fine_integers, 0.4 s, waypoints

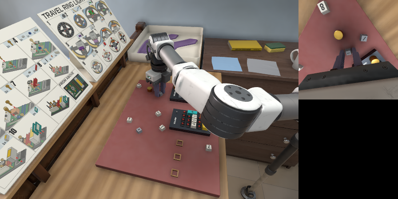R 753 -97 904, 0 1 -100, -51 -86 -1, 24. Camera 606 467 1387, 25 -70 -67, -96 -29 -6
75292,-9746,90367,-30239,8306,15,2412

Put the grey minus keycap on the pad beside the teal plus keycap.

75291,-9753,90377,-30240,8311,10,12
